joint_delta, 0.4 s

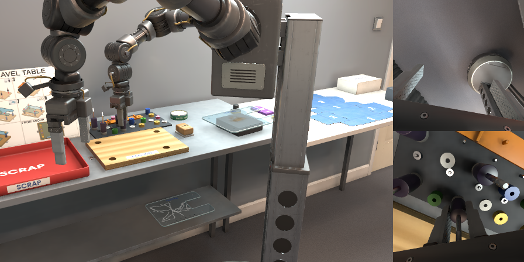R joints 85 25 -113 86 -65 -3 -20, 542 -221 898, 0 0 -100, -15 -99 0, 24. L joints -31 120 17 118 -62 14 134, 396 494 1102, 0 0 -100, 0 -100 0, 110. Torso joints 843. Base. Camera 7 1233 1453, 14 -92 -36, -99 -16 2

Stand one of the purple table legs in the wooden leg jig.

R528498519535467510541494 L499500500499500500499500 B500500500
